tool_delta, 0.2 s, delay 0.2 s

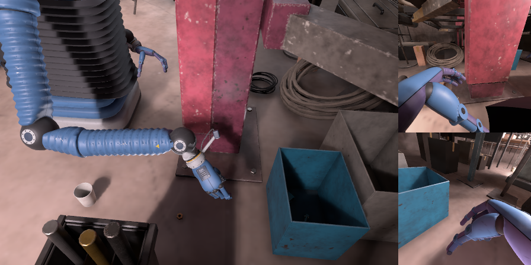R 94 767 484, 49 85 17, 28 3 -96, 35, tips 15 1 143, 15 67 142, 7 34 80, -8 31 70. L -245 745 1161, 20 69 -69, -98 16 -13, 116, tips 15 27 139, 23 -111 142, 6 -111 142, -11 -112 137. Camera 1011, 0 72 70, 100 0 0

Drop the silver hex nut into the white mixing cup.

R406476504498502503487t499511501i500497499m500500499r500500499 L500500500t500500500
